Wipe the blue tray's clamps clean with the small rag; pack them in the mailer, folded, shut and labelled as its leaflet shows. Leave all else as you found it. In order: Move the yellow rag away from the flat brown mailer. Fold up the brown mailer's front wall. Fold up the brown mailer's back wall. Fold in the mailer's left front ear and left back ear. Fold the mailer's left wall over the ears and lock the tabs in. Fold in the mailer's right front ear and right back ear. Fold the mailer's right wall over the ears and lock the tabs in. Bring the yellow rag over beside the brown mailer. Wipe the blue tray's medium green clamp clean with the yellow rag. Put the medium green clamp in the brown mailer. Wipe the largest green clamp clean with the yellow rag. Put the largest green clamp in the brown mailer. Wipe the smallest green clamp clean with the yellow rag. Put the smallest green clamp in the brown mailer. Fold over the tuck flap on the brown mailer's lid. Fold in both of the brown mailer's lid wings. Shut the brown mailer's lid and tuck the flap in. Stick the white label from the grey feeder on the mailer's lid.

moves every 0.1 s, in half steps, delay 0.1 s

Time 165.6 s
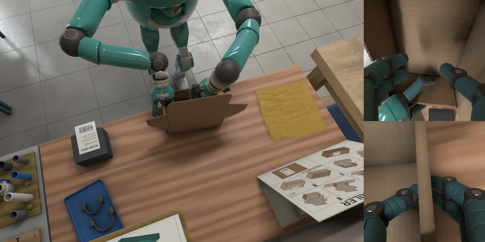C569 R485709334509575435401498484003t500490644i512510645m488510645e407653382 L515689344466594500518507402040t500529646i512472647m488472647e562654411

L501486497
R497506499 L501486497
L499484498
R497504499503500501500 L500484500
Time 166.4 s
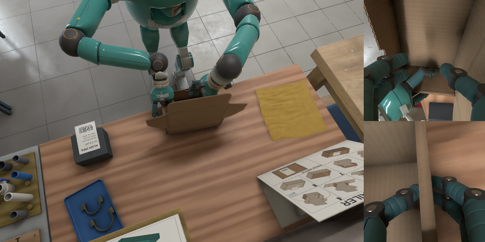C569 R485709334509577437401498484003t500490644i512510645m488511645e407652382 L515682344466594500519507402040t500529646i512472647m488472647e560649411

R483498475502496499500 L532488529492494493500
R474498459500496500500i500490496 L547490546488492488500
R467498450500494500500 L559488558486490485500
R463498447500492500500t500516492i500488495m500486494 L564488562485490483500
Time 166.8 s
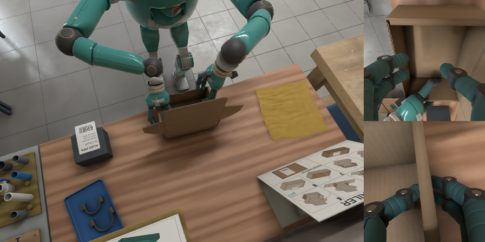C569 R480708328511577437402498481004t500490644i512510645m488511646e403652383 L524679351474596491524498403040t500529646i512472647m488472647e572649415

R462498445500492500500t500518490i500486493m500484492 L564488562484490481500
R462498445500494500500t500521488i500484492m500482491 L562488563485490483500
R463498447500494500500 L562488563485490483500
R463498447500494500500i500484493 L564490562485490483500
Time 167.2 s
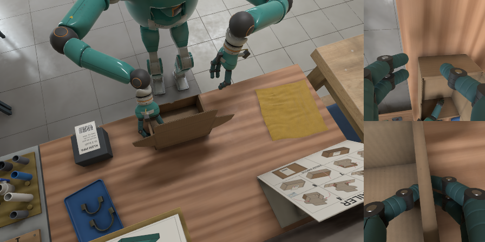C569 R471708314514578438403498475003t500490643i512510645m488511645e397653385 L540676367490596475532480407040t500529646i512472647m488472647e594647431

R463498447500494500500e489494505 L563488561485490483500
R467500451500494500500 L557490557485490483500
R472500456499494498500 L548492548489492486500
R477506467500496500500 L529496528494496492500
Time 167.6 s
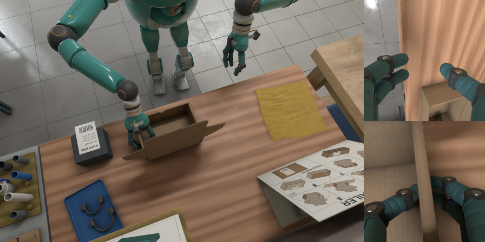C569 R464708305517578439404498471003t500490643i512510645m488511645e396652385 L552674377503593465535466413040t500529646i512472647m488472647e603644442

R482506473500496500500 L512498510
R491506486
Rt500516492i500488495m500486494
Rt500514494i500489496m500487495
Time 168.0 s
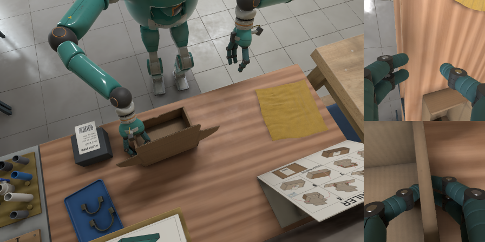C569 R461709300519578440405498468003t500490643i512510645m488511645e396653385 L555673380505593463535464414040t500529646i512472647m488472647e606644447

R500502500
Rt500511495i500492497m500490496 L503502501t500504500i500497500m500496500
Rt500504498i500497499m500497499 L517510507504500500500t500512500i500488500m500488500
Rt500499500i500501500m500501500 L534520515509502500500t500514500i500486500m500486500
Rt500498500i500502500m500502500 L555532522513504500500
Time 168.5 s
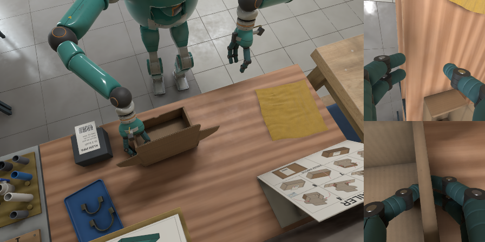C569 R461709300519577440405498469005t500489644i512511646m488512646e396653385 L557675381505594465535466413054t500536646i512465647m488465647e606644448

R500500500t500497500i500503500m500503500 L571540528517506503500
Rt500496500i500504500m500504500 L581546534521508501500
Rt500488500i500511500m500510500 L586548536521508501500
R500498500t500488501i500510501m500510500 L586550536521508503500
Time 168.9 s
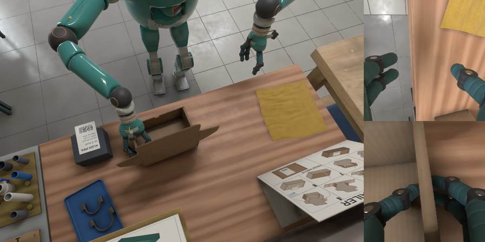C569 R461709300518578440405498469014t500485644i512515646m488516646e396653385 L573684388503597478530478407069t500544646i512458647m488458647e612646458

Rt500492501i500508501 L587550538523506502500
R502498499 L586550536522506500500
R502494499 L580546532521506501500
R500482500t500499500 L559534525513506500500
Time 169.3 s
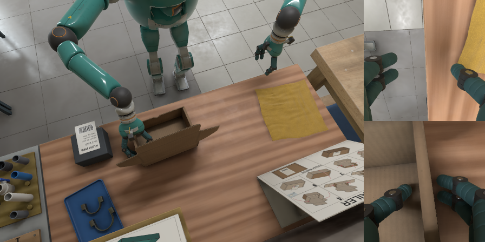C569 R461708300518578440405498469032t500475645i512524647m488524646e396653385 L592695396500600494526494404069t500544646i512458647m488458647e615647468

R498466501i500501500 L534520515509504500500
R497446504 L514508506
R496432511504498500500
R493424526512494501500 L500500500
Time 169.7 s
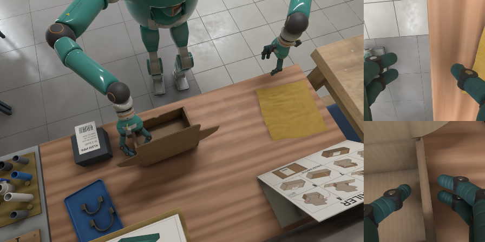C569 R461699300519578440405498469034t500474645i512525647m488525646e396650386 L599699399500600500523500403069t500544646i512458647m488458647e616648471

R484422539519488502500
R465428546522486505500
R442442546523486506500
R421464539519488511500
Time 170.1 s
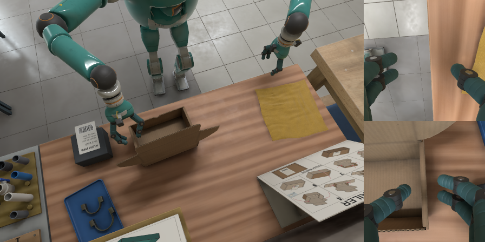C569 R455683309521586453408501461034t500474645i512525647m488525646e392643389 L599699399500600500523500403069t500544646i512458647m488458647e616648471

R403484529512488512500
R399492525511490513500
R396494524512490512500
R397494526512490512500
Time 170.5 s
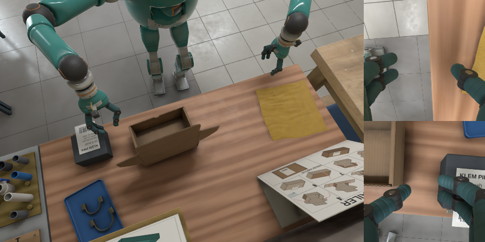C569 R435679317517592463412497453034t500474645i512525647m488525646e381639395 L599699399500600500523500403069t500544646i512458647m488458647e616648471

R397492526511490513500
R399492525511490513500
R398492523511490513500
R404494522511490513500
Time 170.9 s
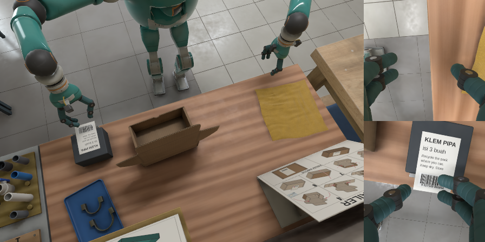C569 R412678323511595472416494445034t500474645i512525647m488525646e372639402 L599699399500600500523500403069t500544646i512458647m488458647e616648471

R413494522510492511500
R431496518507494510500
R452498512505496506500
R476498505
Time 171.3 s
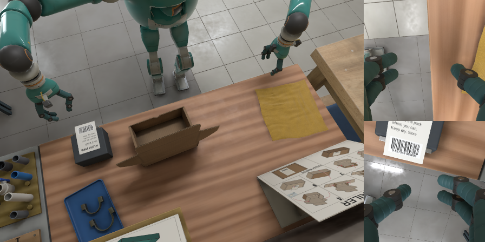C569 R394676327506598479420492440034t500474645i512525647m488525646e367638407 L599699399500600500523500403069t500544646i512458647m488458647e616648471

R492498502501500502500
R500500500
hold
hold
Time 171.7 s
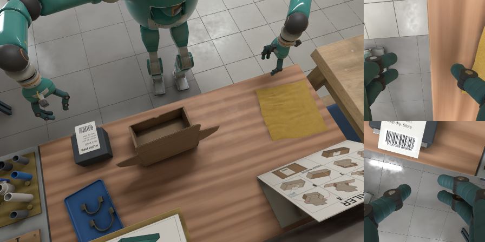C569 R392676328505598480421491440034t500474645i512525647m488525646e366638408 L599699399500600500523500403069t500544646i512458647m488458647e616648471

hold
hold
R501498502
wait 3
B503499501
B511497503
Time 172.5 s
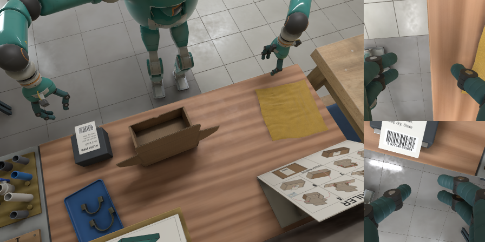C569 R392676328505598480421491440034t500474645i512525647m488525646e366638408 L599699399500600500523500403069t500544646i512458647m488458647e616648471

B524495506
B536493510
B547491513
B554490514
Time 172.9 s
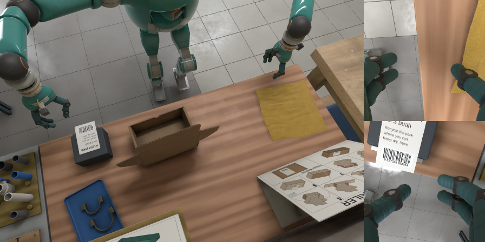C569 R396676318505598479422491439034t500474645i512525647m488525646e368638397 L601699392500600500525500403069t500544646i512458647m488458647e617648464

B559489515
B561488516
B561488517
B558489516
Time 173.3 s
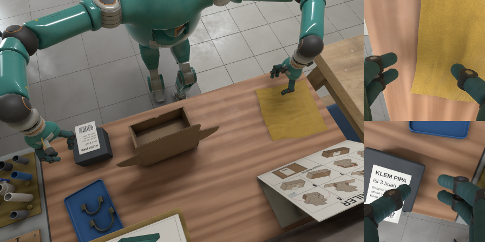C569 R406676288506598480425491435034t500474645i512525647m488525646e374638366 L607699372500600500530500405069t500544646i512458647m488458647e620648445

B553490514
B544492512
B534494509
B522496506
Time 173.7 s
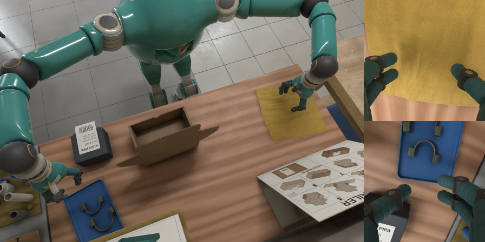C569 R417676261507598481428492432034t500474645i512525647m488525646e382638338 L614699353500600500534500406069t500544646i512458647m488458647e623648427

B510498503
hold
hold
hold
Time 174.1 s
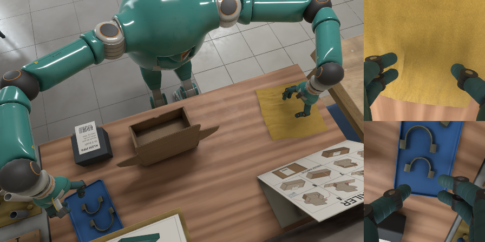C569 R420676254507598481428491431034t500474645i512525647m488525646e384638330 L616699349500600500535500406069t500544646i512458647m488458647e625648423

hold
hold
hold
L500512500
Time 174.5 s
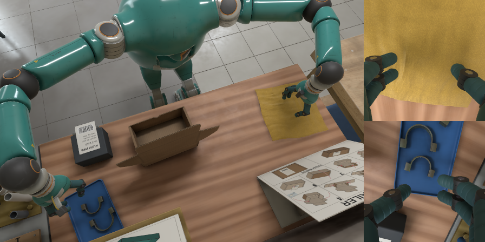C569 R420676254507598480428491431034t500474645i512525647m488525646e384638331 L616699349500600500535500406069t500544646i512458647m488458647e625648423

L500526500
L500532500
L500528500
L501516502
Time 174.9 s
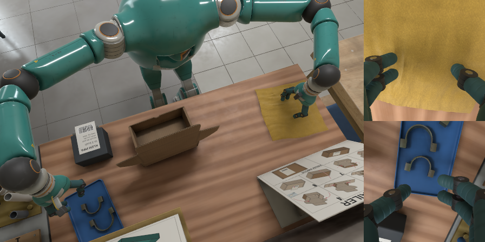C569 R420676254507598480428491431034t500474645i512525647m488525646e384638331 L616703349500600500535500406069t500544646i512458647m488458647e625649423

L501506502
hold
hold
hold
L500504500
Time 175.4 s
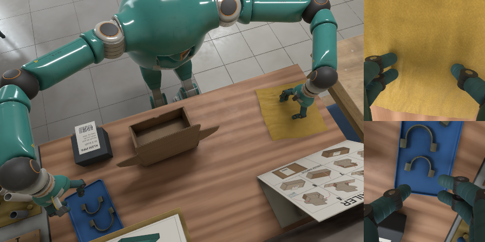C569 R420676254507598480428491431034t500474645i512525647m488525646e384638331 L616705349500600500535500406069t500544646i512458647m488458647e625649423

L500508500
L500510500
L500510500
L500512500
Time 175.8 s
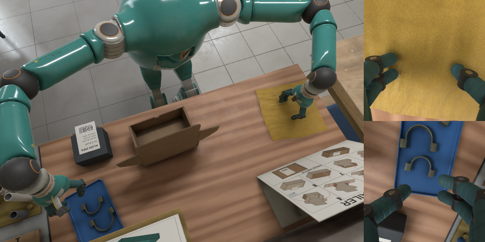C569 R420676254507598480428491431034t500474645i512525647m488525646e384638331 L616707349500600500535500406069t500544646i512458647m488458647e625650423

L500512500
L500510500
L500510500
L500500500
Li500499500m500499500
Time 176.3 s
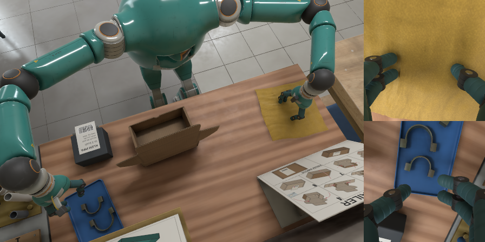C569 R419676254507598480428491431034t500474645i512525647m488525646e384638331 L616709349500600500535500406069t500544646i512457647m488458647e625650423

hold
hold
hold
hold
L488500499
